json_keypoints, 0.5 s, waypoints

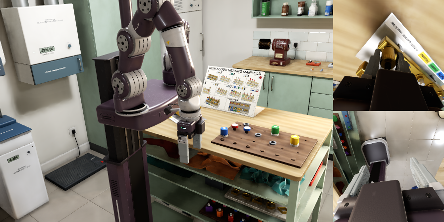R 329 -248 269, 0 0 -100, 0 -100 0, 94. L -50 504 98, 0 0 -100, -100 0 0, 37. Base. Camera 693 -1024 759, -46 81 -37, 88 48 -6
{"right": {"points": [329.0, -247.9, 388.9, 328.9, -191.0, 268.9, 328.9, -305.0, 268.9]}, "left": {"points": [-50.3, 503.1, 217.9, -78.8, 503.5, 97.9, -21.9, 503.7, 97.9]}, "base": [0.0, 0.0, 0.000]}

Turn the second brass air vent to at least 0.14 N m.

{"right": {"points": [329.5, -248.0, 388.8, 329.3, -191.0, 268.8, 329.3, -305.0, 268.8]}, "left": {"points": [-50.2, 503.5, 217.3, -61.7, 503.1, 97.2, -38.5, 504.4, 97.3]}, "base": [-0.1, 0.0, 0.000]}
